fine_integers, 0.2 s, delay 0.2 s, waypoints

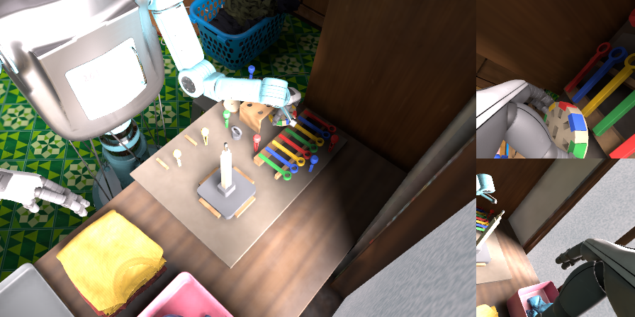R 447 -282 353, 26 22 -94, 72 61 34, 96, tips 15 -12 123, 21 106 124, 4 106 125. L 447 387 69, -15 -2 -99, 11 -99 0, 81, tips 15 1 124, 21 -94 125, 4 -96 125. Base. Camera 879 -238 991, -37 37 -85, 68 73 2
44722,-28237,35258,12467,26815,4689,9600,1504,-1202,12308,2120,10564,12425,408,10634,12532,44699,38701,6887,31186,1688,-2352,8068,1547,76,12438,2102,-9428,12544,398,-9556,12537,0,0,0

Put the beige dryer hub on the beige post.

44760,-28204,35313,12465,26810,4687,9600,1500,-1198,12309,2123,10560,12426,403,10630,12534,46911,39090,7794,31188,1704,-2088,6642,1590,-2044,12492,2063,-8060,12636,419,-8814,12526,-9,-34,-4
